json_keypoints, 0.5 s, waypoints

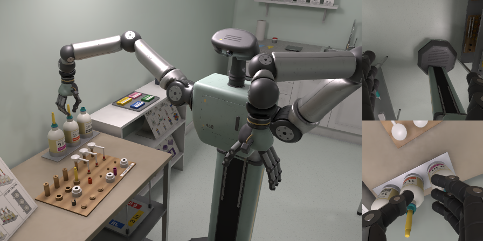R 255 -774 252, 4 -2 -100, 98 -19 4, 24, tips 0 -22 145, 23 21 146, 0 20 147, -23 20 146. L 425 234 420, 0 0 -100, 0 -100 0, 126, tips 0 76 145, 23 -74 147, 0 -74 147, -23 -74 147. Base. Camera 1174 481 940, -75 -49 -44, -56 82 5
{"right": {"points": [250.1, -772.3, 371.6, 232.9, -769.9, 250.9, 276.3, -778.3, 252.6], "thumb": [0.0, -22.1, 144.7], "index": [23.0, 20.8, 146.2], "middle": [0.0, 19.8, 147.0], "ring": [-23.0, 20.5, 146.2]}, "left": {"points": [425.1, 233.5, 540.4, 424.8, 160.5, 420.3, 424.7, 306.6, 420.4], "thumb": [0.0, 75.7, 144.9], "index": [23.0, -74.0, 146.6], "middle": [0.0, -74.0, 146.6], "ring": [-23.0, -74.0, 146.6]}, "base": [0.0, 0.0, 0.000]}

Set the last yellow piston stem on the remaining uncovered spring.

{"right": {"points": [355.7, -629.8, 288.1, 338.8, -626.8, 167.3, 382.2, -635.3, 169.1], "thumb": [0.0, -21.4, 144.7], "index": [23.0, 20.9, 146.1], "middle": [0.0, 19.3, 147.0], "ring": [-23.0, 20.6, 146.2]}, "left": {"points": [425.0, 233.2, 540.4, 424.9, 160.1, 420.4, 424.8, 306.2, 420.3]}, "base": [0.0, 0.1, 0.000]}
